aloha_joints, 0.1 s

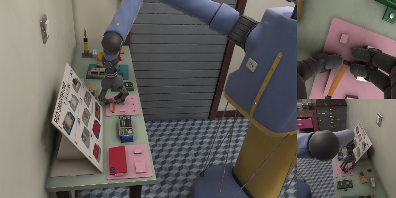R joints 116 44 -133 109 -71 12 -33, 692 -373 9, -11 -13 -99, -99 -3 11, 12, tips 0 -18 158, 15 17 160, -15 17 160. Torso joints 586. Camera 998 709 800, -35 -75 -56, -92 38 7
[2.033, 0.760, -2.323, 1.901, -1.244, 0.202, -0.578, 0.08, 0.000, -0.018, 0.158, 0.015, 0.017, 0.160, -0.015, 0.017, 0.160, 0.586]

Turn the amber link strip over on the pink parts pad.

[2.032, 0.760, -2.323, 1.900, -1.244, 0.202, -0.578, 0.07, 0.000, -0.016, 0.159, 0.015, 0.015, 0.160, -0.015, 0.014, 0.160, 0.586]
